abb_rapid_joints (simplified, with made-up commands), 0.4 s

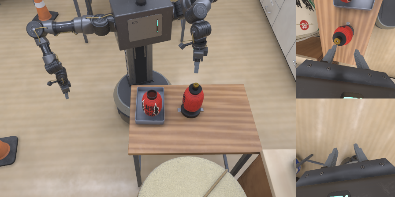R joints 79 105 -128 117 -42 -25 -11, 161 -607 609, 3 -14 -99, -97 -25 0, 50. L joints 142 16 -124 93 -63 38 -128, 557 156 1066, 20 -4 -98, -89 40 -20, 56. Torso joints 580. Base. Camera 1347 -316 2032, -56 15 -81, 28 96 -1
T_ROB_R: MoveAbsJ [78.6,104.5,-128.0,117.0,-41.8,-25.4,-10.8], v10, fine, tool0;
T_ROB_R: g_MoveTo 50.3;
T_ROB_L: MoveAbsJ [142.1,15.6,-124.1,93.4,-63.5,38.0,-128.0], v10, fine, tool0;
T_ROB_L: g_MoveTo 56.0;
Set_torso [579.5];
Set_base [0.0,0.0,0.0];

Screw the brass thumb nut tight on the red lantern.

T_ROB_R: MoveAbsJ [78.6,104.4,-128.0,116.9,-41.8,-25.3,-10.8], v10, fine, tool0;
T_ROB_L: MoveAbsJ [145.1,20.9,-119.6,103.3,-64.1,32.8,-116.0], v100, fine, tool0;
